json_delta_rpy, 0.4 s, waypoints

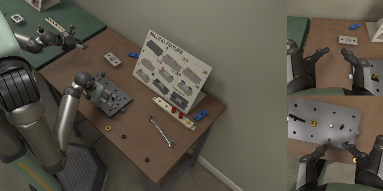R 372 -61 114, 31 16 -94, 46 -89 0, 36, tips 0 -28 145, 23 101 131, 0 26 146, -23 101 131. L 449 287 175, 76 14 -64, 18 -98 -1, 30, tips 0 25 145, 23 -100 131, 0 -23 147, -23 -100 131. Base. Camera 138 -819 1158, 33 49 -81, 83 -55 0

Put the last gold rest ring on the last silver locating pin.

{"right": {"position": {"x": -33.6, "y": -105.9, "z": -14.0}, "rotation": {"roll": -2.0, "pitch": 7.8, "yaw": -26.6}, "thumb": {"thumb_x": 0.0, "thumb_y": 0.0, "thumb_z": -0.6}, "index": {"index_x": 0.0, "index_y": 2.1, "index_z": -2.2}, "middle": {"middle_x": 0.0, "middle_y": 0.6, "middle_z": 0.1}, "ring": {"ring_x": 0.0, "ring_y": 2.1, "ring_z": -2.2}}, "left": {"position": {"x": 0.7, "y": 0.8, "z": -0.6}, "rotation": {"roll": 0.0, "pitch": 0.1, "yaw": 0.1}, "thumb": {"thumb_x": 0.0, "thumb_y": 0.1, "thumb_z": -0.1}, "index": {"index_x": 0.0, "index_y": -3.4, "index_z": -3.3}, "middle": {"middle_x": 0.0, "middle_y": 0.0, "middle_z": -0.7}, "ring": {"ring_x": 0.0, "ring_y": -3.4, "ring_z": -3.3}}}
